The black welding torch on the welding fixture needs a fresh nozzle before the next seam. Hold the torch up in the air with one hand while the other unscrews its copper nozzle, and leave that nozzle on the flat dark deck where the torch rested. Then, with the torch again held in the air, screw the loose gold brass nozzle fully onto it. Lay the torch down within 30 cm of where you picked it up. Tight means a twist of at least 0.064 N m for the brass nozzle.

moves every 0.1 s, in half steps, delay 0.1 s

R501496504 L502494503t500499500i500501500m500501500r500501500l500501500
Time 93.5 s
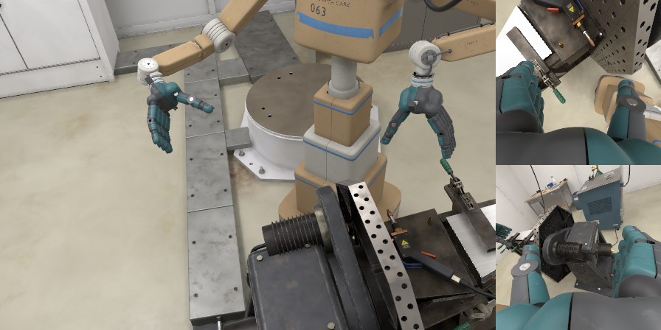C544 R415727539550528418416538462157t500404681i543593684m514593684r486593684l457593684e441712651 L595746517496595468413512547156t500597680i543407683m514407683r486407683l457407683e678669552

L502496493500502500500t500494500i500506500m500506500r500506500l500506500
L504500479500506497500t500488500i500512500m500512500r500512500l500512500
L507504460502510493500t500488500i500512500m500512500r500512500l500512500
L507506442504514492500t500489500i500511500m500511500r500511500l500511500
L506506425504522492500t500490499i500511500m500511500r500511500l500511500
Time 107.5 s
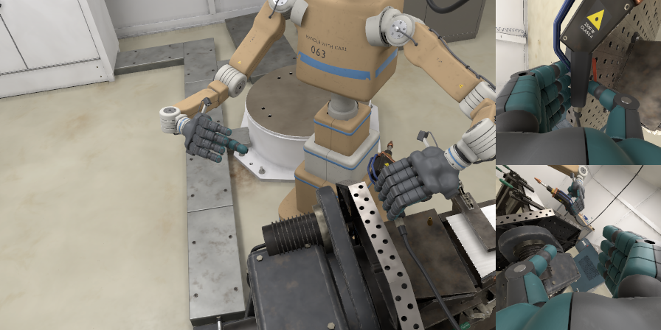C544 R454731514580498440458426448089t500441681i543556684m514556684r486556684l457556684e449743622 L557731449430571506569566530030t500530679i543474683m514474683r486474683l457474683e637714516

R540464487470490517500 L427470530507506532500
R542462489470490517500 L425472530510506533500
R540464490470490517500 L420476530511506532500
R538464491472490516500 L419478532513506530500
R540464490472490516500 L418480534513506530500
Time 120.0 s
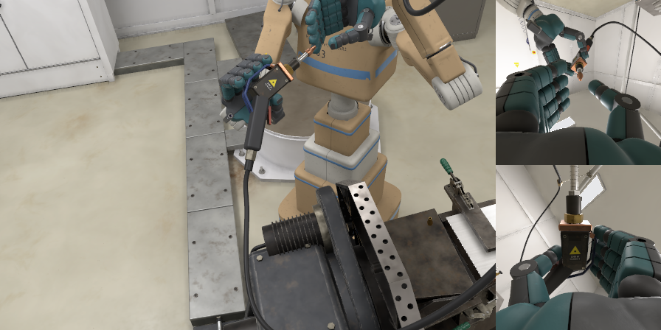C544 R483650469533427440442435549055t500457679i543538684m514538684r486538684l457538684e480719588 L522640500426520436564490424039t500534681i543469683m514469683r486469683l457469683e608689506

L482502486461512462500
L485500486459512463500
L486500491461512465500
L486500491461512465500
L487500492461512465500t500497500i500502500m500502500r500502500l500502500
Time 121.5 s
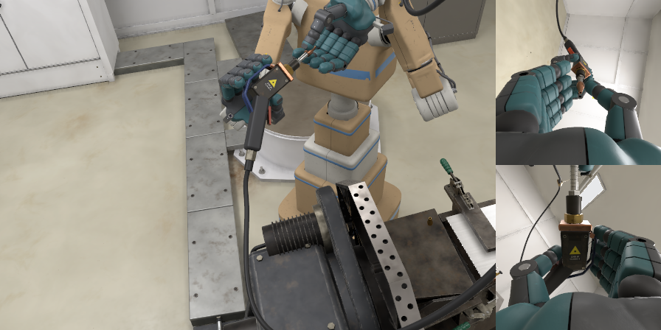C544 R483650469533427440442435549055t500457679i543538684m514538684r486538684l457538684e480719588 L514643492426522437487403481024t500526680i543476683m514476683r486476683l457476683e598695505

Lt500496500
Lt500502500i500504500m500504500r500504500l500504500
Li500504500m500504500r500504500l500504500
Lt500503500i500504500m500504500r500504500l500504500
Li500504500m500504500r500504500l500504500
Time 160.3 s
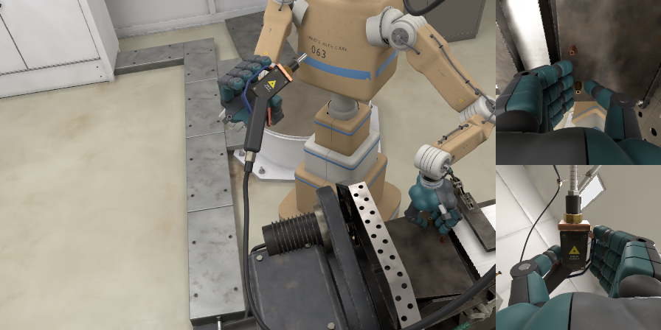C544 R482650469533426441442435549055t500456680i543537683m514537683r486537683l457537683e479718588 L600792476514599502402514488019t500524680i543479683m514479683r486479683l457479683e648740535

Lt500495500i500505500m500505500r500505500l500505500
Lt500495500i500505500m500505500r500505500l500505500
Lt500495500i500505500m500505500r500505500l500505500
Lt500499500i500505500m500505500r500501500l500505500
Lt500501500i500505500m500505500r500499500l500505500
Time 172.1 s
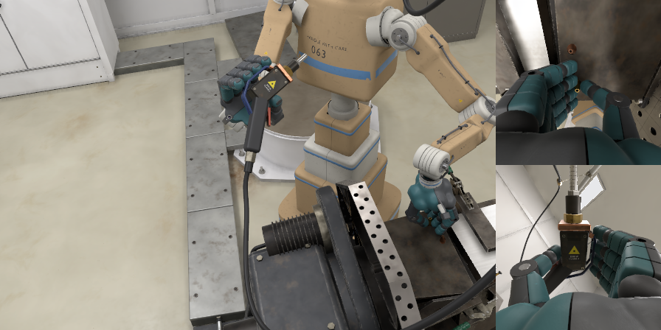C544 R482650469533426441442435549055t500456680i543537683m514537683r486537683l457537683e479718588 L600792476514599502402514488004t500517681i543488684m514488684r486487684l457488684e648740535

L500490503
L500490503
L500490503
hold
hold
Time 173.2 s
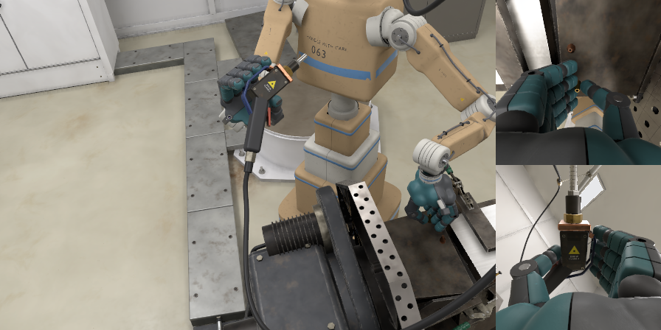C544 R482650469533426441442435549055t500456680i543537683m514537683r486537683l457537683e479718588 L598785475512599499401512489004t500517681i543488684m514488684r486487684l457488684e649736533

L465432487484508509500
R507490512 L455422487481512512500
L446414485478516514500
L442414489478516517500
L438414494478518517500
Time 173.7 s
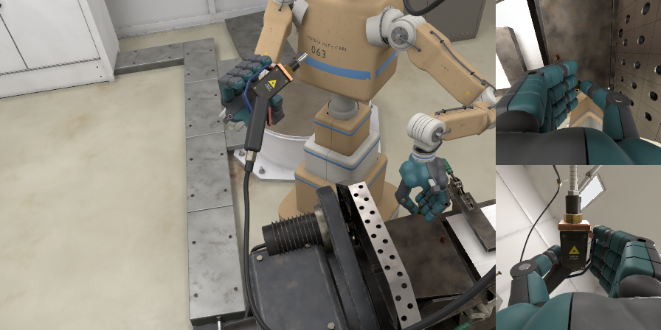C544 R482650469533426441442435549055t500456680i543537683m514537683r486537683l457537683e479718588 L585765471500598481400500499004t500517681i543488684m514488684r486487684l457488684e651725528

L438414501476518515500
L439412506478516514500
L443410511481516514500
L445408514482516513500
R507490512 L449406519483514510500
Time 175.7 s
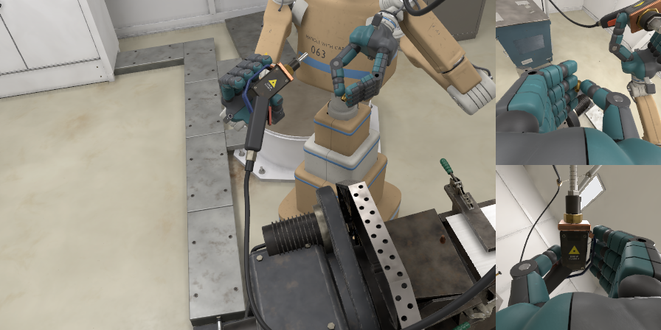C544 R482650469533426441442435549055t500456680i543537683m514537683r486537683l457537683e480719588 L533665488441548435420476555004t500517681i543488684m514488684r486487684l457488684e622693508

L470406543476514518500
L475408544478514517500
L481416544482512516500
L483426540484510515500
L473452518487508510500
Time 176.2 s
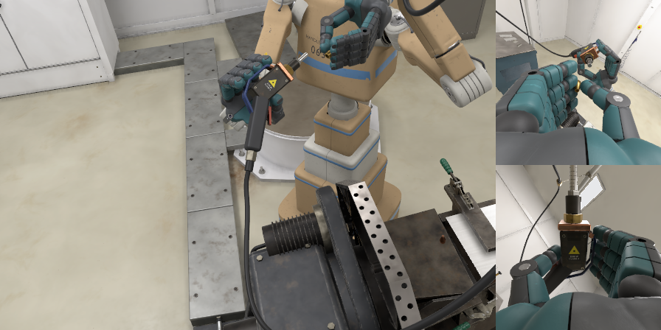C544 R483650469533426441442435549055t500456680i543537683m514537683r486537683l457537683e480719588 L526642498428526436431477568004t500517681i543488684m514488684r486487684l457488684e615685507

L463480491492506506500
L462500479
L471506482
L484504492
L493500500
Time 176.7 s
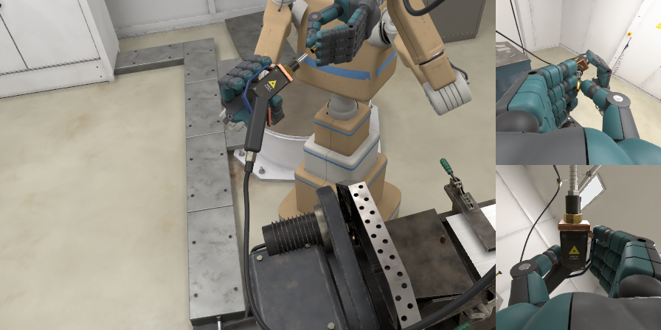C544 R482650469533426441442435549055t500456680i543537683m514537683r486537683l457537683e480719588 L518641494426522437433477571004t500517681i543488684m514488684r486487684l457488684e604691505

hold
hold
hold
hold
hold
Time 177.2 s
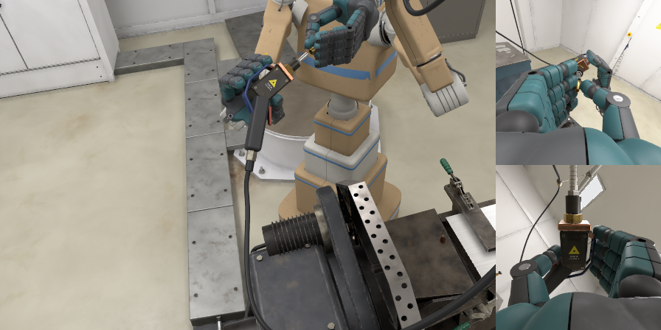C544 R482650469533426441442435549055t500456680i543537683m514537683r486537683l457537683e480719588 L518641494426521437433477571004t500517681i543488684m514488684r486487684l457488684e603692505

hold
hold
hold
L500496507
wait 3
L495496504t500493498i500503499m500503499r500503499l500503499
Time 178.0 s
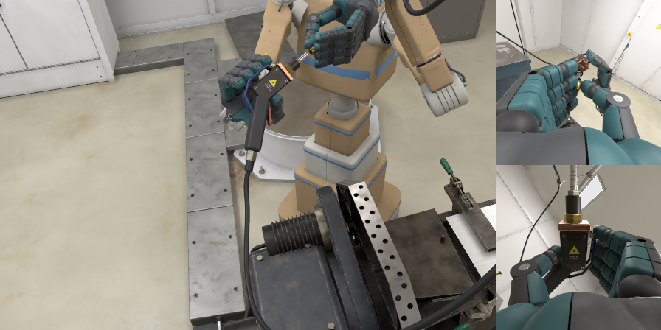C544 R482650469533426441442435549055t500456680i543537683m514537683r486537683l457537683e480719588 L518641494426521437433477571004t500517681i543488684m514488684r486487684l457488684e603692505

L492494503t500491497i500504499m500504499r500504499
L491496502l500504499
L494496502m500504498r500504498
R506492511 L496498501
hold
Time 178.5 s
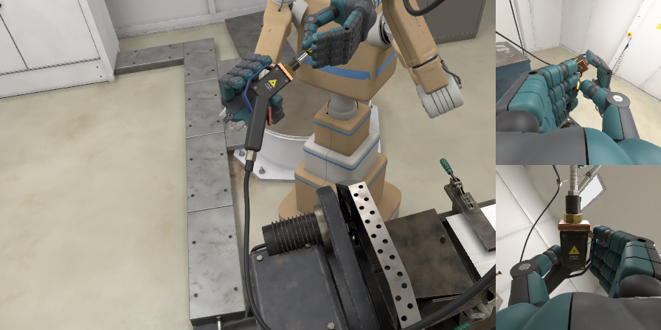C544 R482650469533426441442435549055t500456680i543537683m514537683r486537683l457537683e480719588 L516641493426522437433477571003t500517681i543488684m514488684r486488684l457488684e600693505

L497498502
L497496502498500497500
L497496502484504485500
L498496504464510469500
L501498504443518451500
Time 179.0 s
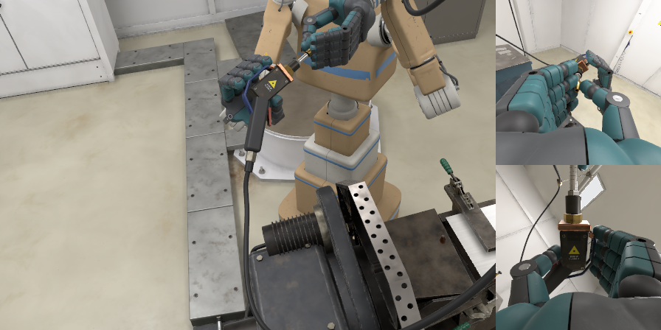C544 R482650469532426441442435549055t500456680i543537683m514537683r486537683l457537683e480719588 L515641493426522436433489574002t500516681i543488684m514488684r486488684l457488684e598693505

L501496504427522437500
L500496503421524432500
L498496504420526430500
L498496504420526430500
L498496504420524430500
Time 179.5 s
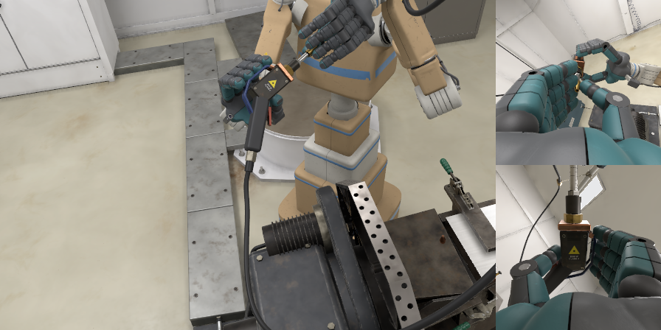C544 R482650469532426441442435549055t500456680i543537683m514537683r486537683l457537683e480719588 L516641493425522437470573562002t500516681i543488684m514488684r486488684l457488683e600693505

L498496504418524432500
L498496504418526432500
L498494504420526430500
L498494504420524430500
L498496504420524430500
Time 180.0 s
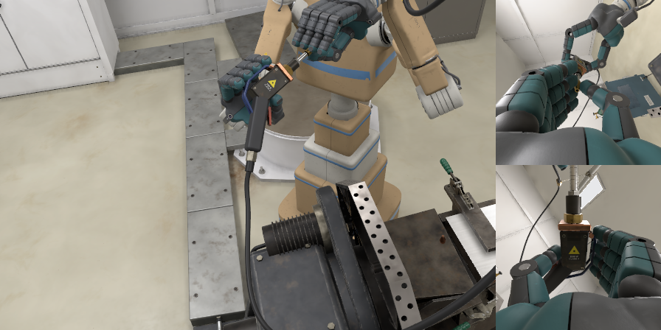C544 R482650469532426441441435549055t500456680i543537683m514537683r486537683l457537683e480718588 L516641492425522437536593490002t500516681i543488683m514488683r486488683l457488683e599693505

L496496505421524432500
L498494504420526430500
L498494504420526430500
L498494504418526432500
L496496505418524432500
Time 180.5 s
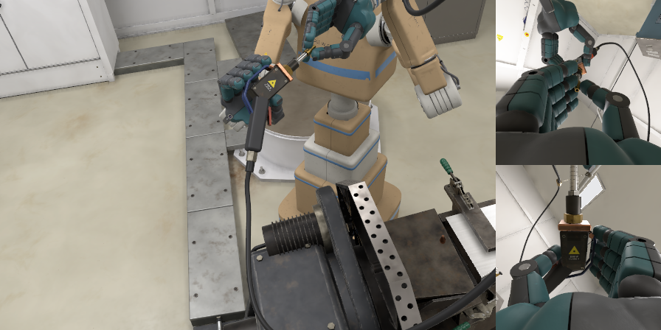C544 R482650469533426441441435549055t500456680i543537683m514537683r486537683l457537683e480718588 L516642492426523437567520428002t500516681i543488683m514488683r486488683l457488683e599693505

L496496505420524430500
L496496505420524430500
L496496505420526430500
L498496504421526432500
L498496504420524430500
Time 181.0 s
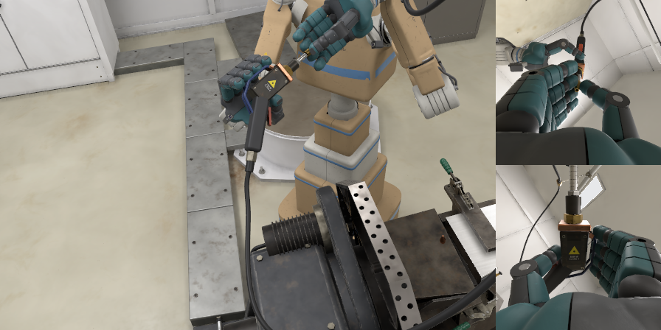C544 R482650469533426441442435549055t500456680i543537683m514537683r486537683l457537683e479718588 L515641492426523437531428438002t500516681i543488683m514488683r486488683l457488683e598693505

L498496504421524432500
L496496505427524437500
L498496504435520444500
L498498504449516456500
L499498506463512468500
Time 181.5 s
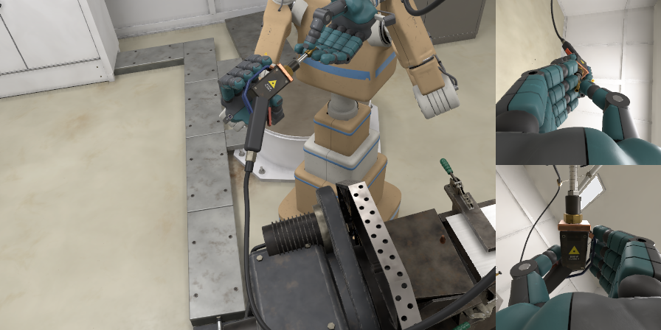C544 R482650469533426441442435549055t500456680i543537683m514537683r486537683l457537683e480718588 L515641492426522436471404500002t500516680i543488683m514488683r486488683l457488683e598693505

L502496506481506484500
L503494508
L504494509500500500500
L506494511
hold
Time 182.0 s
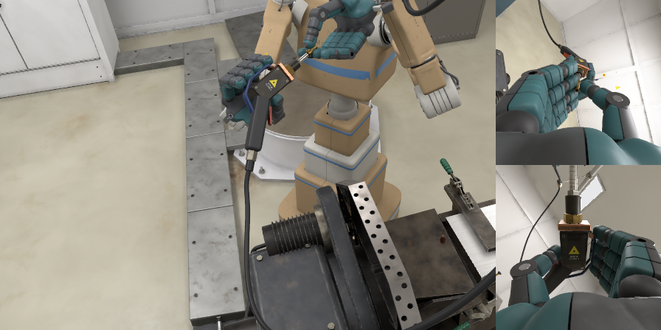C544 R483650469533426441442435549055t500456680i543537683m514537683r486537683l457537683e480719588 L516641493426522436461409513002t500516680i543488683m514488683r486488683l457488683e599693505

hold
Lt500492497
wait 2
L498496504t500491496i500504499m500504499r500504499l500504499
L496498501
Lt500496497i500500499m500500499r500500499l500500499
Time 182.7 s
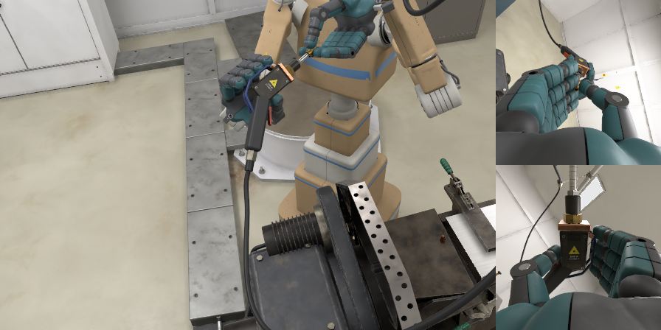C544 R483650469533426441442435549055t500456680i543537683m514537683r486537683l457537683e480718588 L516641493426522436461409513000t500514680i543490683m514490683r486490683l457490683e599693505

L497498502t500504499i500493500m500493500r500493500l500493500
Lt500510500i500489500m500490500r500490500l500489500
Lt500511501i500490501m500489501r500489501l500490501
R507490512496500498500 L499496506t500511502i500493501m500492501r500492501l500493501
Lt500508501m500496500r500496500
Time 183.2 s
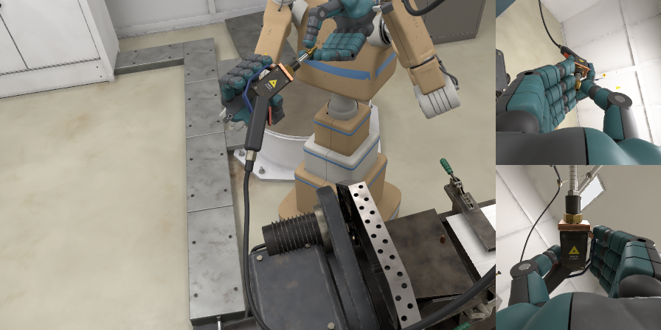C544 R483650469533426441442435549055t500456680i543537683m514537683r486537683l457537683e480719588 L516641492426522436461409513015t500521680i543480683m514480683r486480683l457480683e598693505

Lt500503500m500499500r500499500
R503492510 L499496506501500502500
L499496506515494514500t500499500
L499496506535488529500
L499496506555484549500
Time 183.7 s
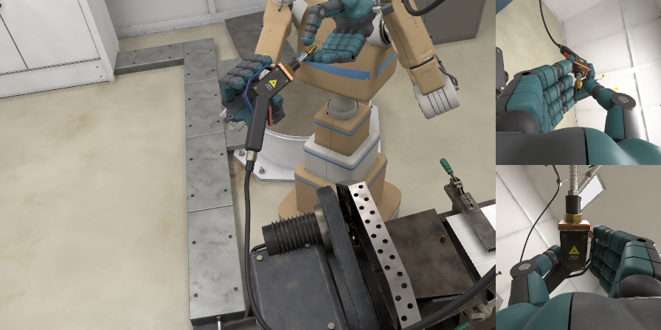C544 R483650469532426441442435549055t500456680i543537683m514537683r486537683l457537683e480719588 L515641493426522436468405504021t500526680i543478684m514478684r486478684l457478684e597693505

L501494504570478562500
L501496504578476566500
L498496504579476568500
L498496504579476568500
L498496504579476568500
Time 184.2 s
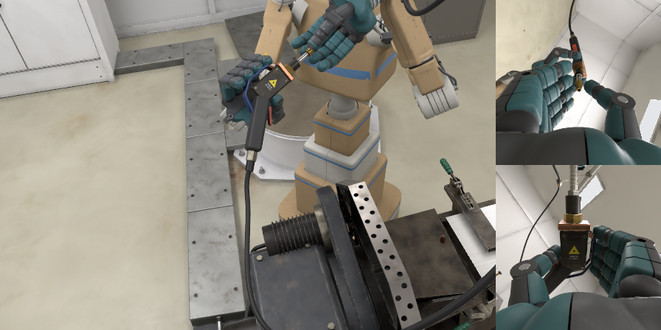C544 R483650469532426441442435549055t500456680i543537683m514537683r486537683l457537683e480719588 L515641492426523436529426440021t500525680i543478684m514478684r486478684l457478684e597693505

L501496504579476568500
L501496504580476570500
L501496504579476568500
L498496504579476568500
L498496504579476568500
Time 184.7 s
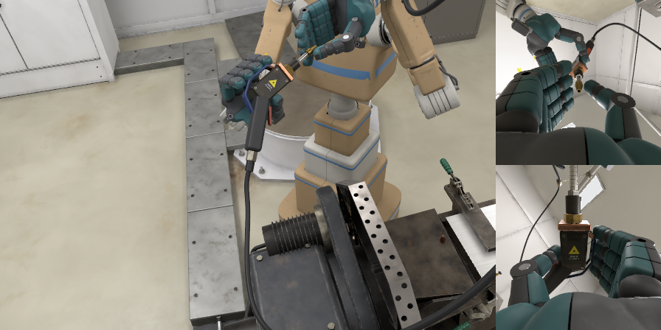C544 R483650469532426441442435549055t500456680i543537683m514537683r486537683l457537683e480719588 L515641492426523437567516427021t500525680i543478684m514478684r486478684l457478684e598693505

L498496504579476568500
L499496506578476566500
L499496506579476568500
L499496506579476568500
L498496504578476569500
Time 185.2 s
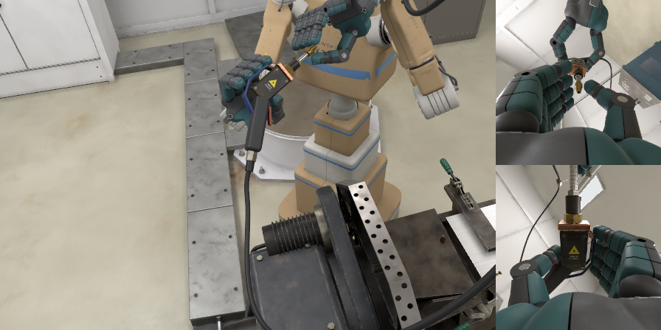C544 R483650469532426441442435549055t500456680i543537683m514537683r486537683l457537683e480719588 L515641492425523437540591485021t500525680i543478684m514478684r486478684l457478684e598693505

L498496504579476571500
L499498506579476568500
L501498504579476568500
L498496504579476568500
L498496504579476568500
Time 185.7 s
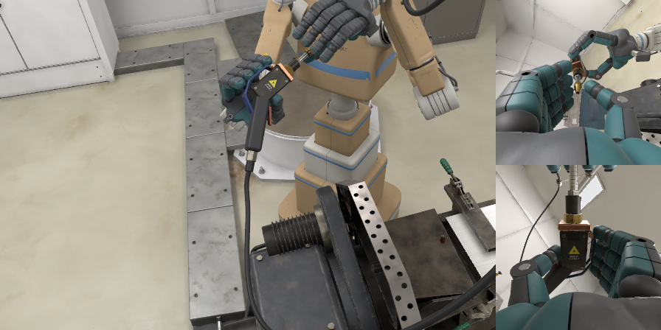C544 R483650469532426441442435549055t500456680i543537683m514537683r486537683l457537683e480719588 L514642492425522437474577558021t500525680i543478684m514478684r486478684l457478684e598694505

L498496504578476566500
L501496504571478561500
L501494504562480556500
L501496504549484545500
L499496506536490531500t500497500i500503500m500503500r500503500l500503500
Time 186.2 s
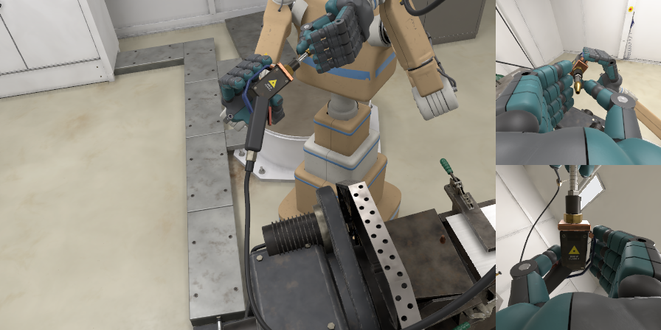C544 R483650469532426441442435549055t500456680i543537683m514537683r486537683l457537683e480719588 L514642491426521436435500576021t500525680i543478684m514478684r486478684l457478684e597695505

L499496506519494516500t500495500i500505500m500505500r500505500l500505500
Lt500495500i500505500m500505500r500505500l500505500
Lt500495500i500505500m500505500r500505500l500505500
Lt500495500i500505500m500505500r500505500l500505500
Lt500495500i500505500m500505500r500505500l500505500
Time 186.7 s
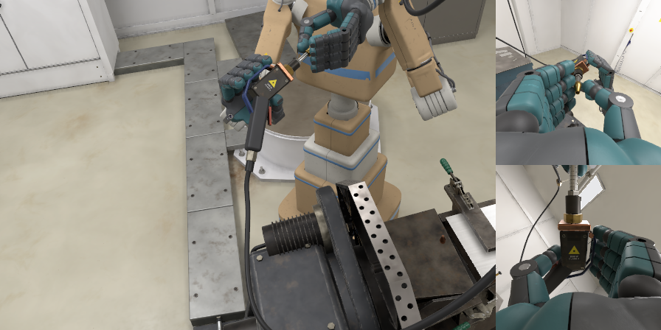C544 R482650469532426441442435549055t500456680i543537683m514537683r486537683l457537683e480719588 L514642491426522436433484572011t500521680i543484684m514484684r486484684l457484684e597695505

Lt500499500i500505500m500505500r500505500l500505500
Li500505500m500500499r500505500l500505500
Li500506500m500499500r500506500l500506500
Lt500494498i500502499m500501499r500501499l500502499
Lt500489496i500503498m500502498r500502498l500503498
Lt500486495i500504498m500503498r500503498l500504498
hold
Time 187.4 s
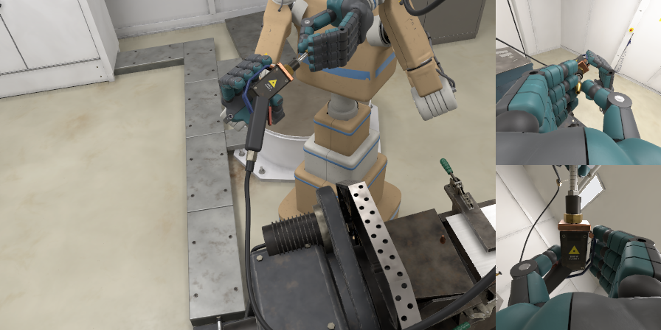C544 R483650469532426441442435549055t500456680i543537683m514537683r486537683l457537683e480719588 L514642491426522436433484572005t500519680i543488683m514488684r486488683l457488683e597695505

hold
Lt500489496m500504498r500504498
L499496506490504493500
L501496504474508479500t500490496
L501496504455514461500
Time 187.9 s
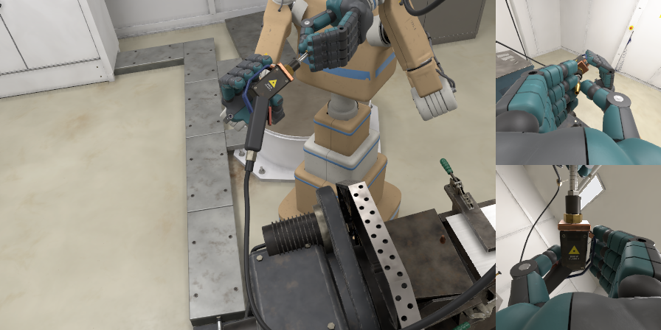C544 R483650469532426441442435549055t500456680i543537683m514537683r486537683l457537683e480719588 L514642491426521436434496575003t500517680i543488683m514488683r486488683l457488683e597695505

L501496504435520444500
L499496506422524434500
L499496506420524430500
L499496506421524432500
L499494506421526432500
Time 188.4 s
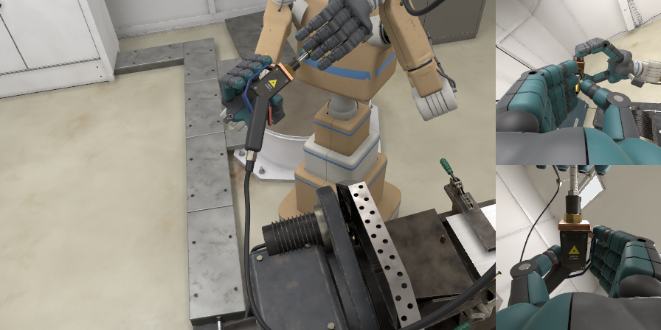C544 R482650469532426441441435549055t500456680i543537683m514537683r486537683l457537683e480719588 L514642491426522437472576558003t500517680i543488683m514488683r486488683l457488683e597695505

L502494506420526430500
L502496506421524432500
L499496506421524432500
L499496506421524432500
L499494506420524430500
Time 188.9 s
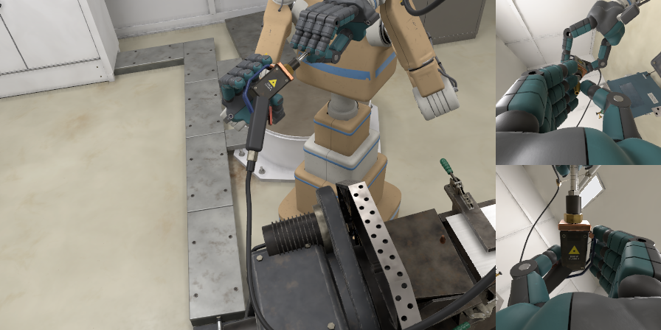C544 R482650469532426441441436549055t500456680i543537683m514537683r486537683l457537683e480719588 L514642491425522437538591487003t500517680i543488683m514488683r486488683l457488683e598694505

L499494506420524430500
L499494506421524432500
L499496506421524432500
L500496507420524430500
L500496507420524430500
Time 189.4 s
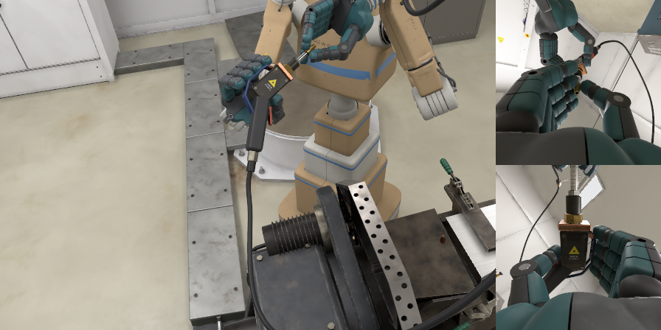C544 R482650469532426441441435548055t500456680i543537683m514537683r486537683l457537683e480719588 L514642491426523437567517427003t500517680i543488683m514488683r486488683l457488683e597694505

L499494506421524432500
L499494506421524432500
L499496506421524432500
L499496506420524430500
L501496504420524430500
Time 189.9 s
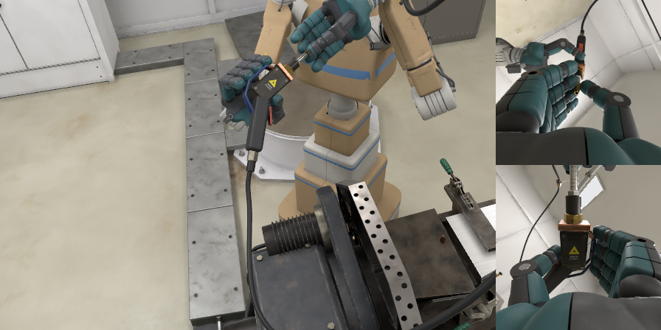C544 R483650469533426441441435549055t500456680i543537683m514537683r486537683l457537683e480719588 L514642491426523437530427439003t500517680i543488683m514488683r486488683l457488683e596694505

L501496504421524432500
L499496506423522435500
L499496506430520440500
L499496506443518451500
L501496504457514463500
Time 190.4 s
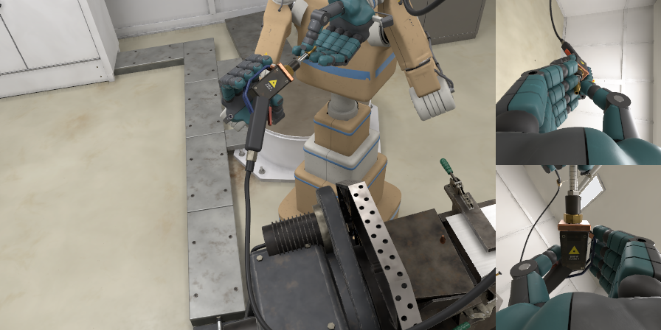C544 R482650469533426441442435549055t500456680i543537683m514537683r486537683l457537683e480719588 L514642491426522436471404501003t500517680i543488683m514488683r486488683l457488683e596694505

L501496504473508478500
L501496504488502491500
hold
Lt500494498i500503499m500503499r500503499l500503499
hold
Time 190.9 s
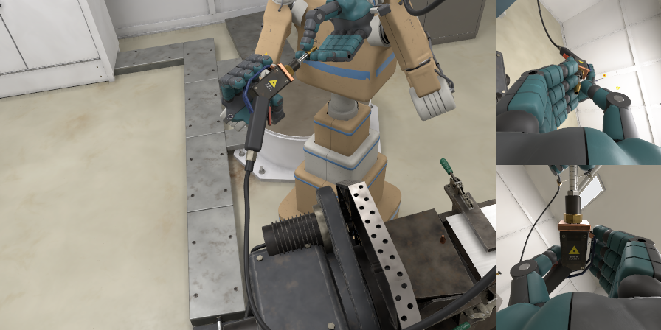C544 R483650469532426441442435549055t500456680i543537683m514537683r486537683l457537683e480719588 L514642491426522436461409513003t500517680i543488683m514488683r486488683l457488683e596695505

Lt500497499i500501500m500501500r500501500l500501500
Lt500499500i500501500m500501500r500501500l500501500
Lt500501500i500499500m500499500r500499500l500499500
Lt500501500i500498500m500498500r500498500l500498500
L499496506t500502500i500497500m500497500r500497500l500497500
Lt500503500i500497500m500497500r500497500l500497500
Lt500508500i500492500m500491500r500491500l500492500
Lt500508500m500491500
Lt500506500m500494500r500494500
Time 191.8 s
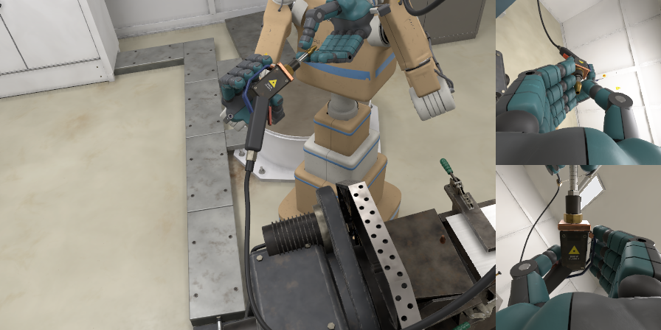C544 R483650469532426441442435549055t500456680i543537683m514537683r486537683l457537683e480719588 L514642491426522436461409513017t500524681i543480684m514480684r486480684l457480684e596695505

Lt500501500
hold
hold
L499496506509498508500
L500496507526494521500
L502496506547486539500
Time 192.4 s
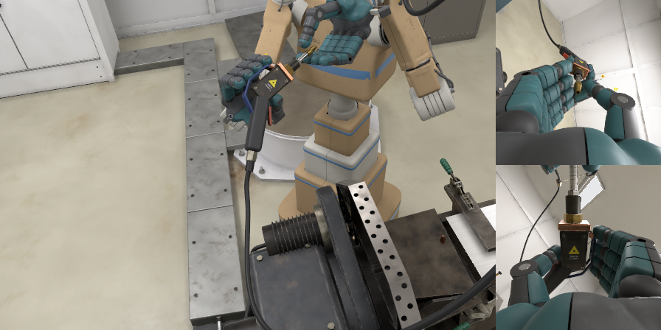C544 R482650469532426441442435549055t500456680i543537683m514537683r486537683l457537683e480719588 L514642491426522436468405504021t500525681i543478684m514478684r486478684l457478684e596695505

L501496504566480558500
L499496506575476566500
L499496506579476568500
L499496506580476570500
L501496504580474570500
